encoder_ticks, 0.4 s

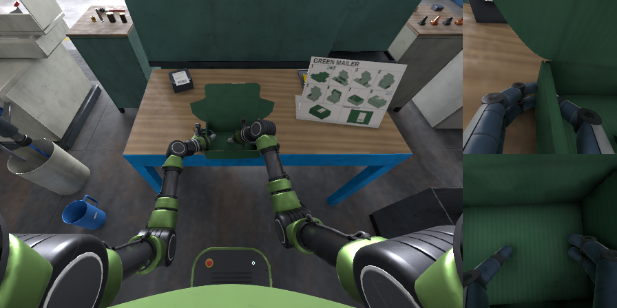R joints -13 16 89 34 -77 91, 639 -50 843, 42 -2 -91, 4 -100 5, 82, tips 0 -50 145, 12 48 147, -12 50 146. L joints 0 7 86 65 -54 41, 692 119 854, 86 -13 -49, -10 -99 9, 4, tips 0 11 143, 12 -10 145, -12 -10 145. Torso joints 605. Base. Head 0 58. Camera 99 1 1597, 53 0 -85, 0 -100 0
1905,2227,3062,2434,1172,3085,82,0,-50,145,12,48,147,-12,50,146,2044,2129,3021,2783,1429,2520,4,0,11,143,12,-10,145,-12,-10,145,605,0,0,2048,2048,2708

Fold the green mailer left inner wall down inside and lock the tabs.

1920,2307,2934,2435,1212,3059,81,0,-50,146,12,48,147,-12,49,147,2044,2227,2885,2831,1430,2439,0,0,-4,136,12,2,140,-12,2,140,605,0,0,2048,2047,2708
